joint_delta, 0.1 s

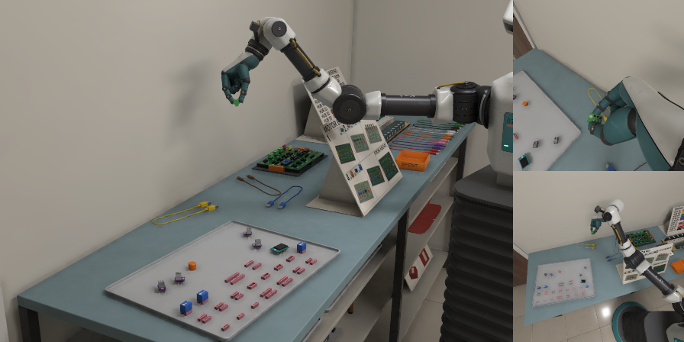R joints 84 51 58 26 -105 36, 500 -650 362, 31 38 -87, 53 -83 -17, 2, tips 15 34 124, 16 58 125, 6 45 63, -10 43 55, -22 42 51. Torso joints 280. Base. Camera 1717 587 722, -69 -65 -31, -69 72 0

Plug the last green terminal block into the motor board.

R514528500535501484498t501512496i502488496m500499500r500499500l501499501
